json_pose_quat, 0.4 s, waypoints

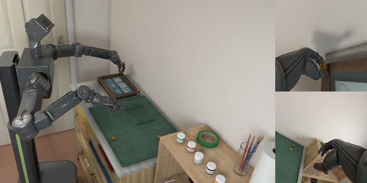R 462 -389 1158, 42 -4 -91, 91 -8 42, 29, tips 13 19 105, 20 60 105, 5 60 105, -8 34 55, -18 32 50. L 631 537 897, 0 0 -100, -69 -72 0, 18, tips 12 -24 104, 19 -55 105, 6 -54 105, -9 -36 47, -18 -35 43. Base. Camera 305 -1552 2000, 19 83 -52, 98 -19 6
{"right": {"position": [0.462, -0.389, 1.158], "rotation": [0.158, 0.719, 0.661, 0.144], "gripper": 0.029, "thumb": [0.013, 0.019, 0.105], "index": [0.020, 0.060, 0.105], "middle": [0.005, 0.060, 0.105], "ring": [-0.008, 0.034, 0.055], "little": [-0.018, 0.032, 0.050]}, "left": {"position": [0.631, 0.537, 0.897], "rotation": [0.001, 0.928, -0.373, 0.000], "gripper": 0.018, "thumb": [0.012, -0.024, 0.104], "index": [0.019, -0.055, 0.105], "middle": [0.006, -0.054, 0.105], "ring": [-0.009, -0.036, 0.047], "little": [-0.018, -0.035, 0.043]}, "base": [0.000, 0.000, 0.000]}

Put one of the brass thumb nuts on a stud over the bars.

{"right": {"ring": [-0.008, 0.035, 0.054], "little": [-0.018, 0.032, 0.049]}, "left": {"position": [0.631, 0.536, 0.896], "gripper": 0.023, "thumb": [0.012, -0.021, 0.104], "index": [0.020, -0.058, 0.105], "middle": [0.006, -0.057, 0.105], "ring": [-0.009, -0.035, 0.047]}}
